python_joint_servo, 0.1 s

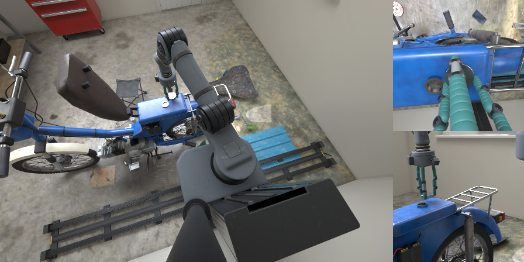R joints -8 -7 65 81 -9 39 -35, 636 140 38, 0 1 -100, 64 -76 0, 58. Torso joints 787. Camera -4 152 852, 38 -11 -92, -28 -96 0
arm.servo_j([-0.144, -0.125, 1.143, 1.406, -0.163, 0.681, -0.618])
arm.gripper.move(0.058)
torso.move(0.787)

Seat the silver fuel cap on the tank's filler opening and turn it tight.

arm.servo_j([-0.158, -0.135, 1.123, 1.436, -0.161, 0.673, -0.592])
arm.gripper.move(0.046)
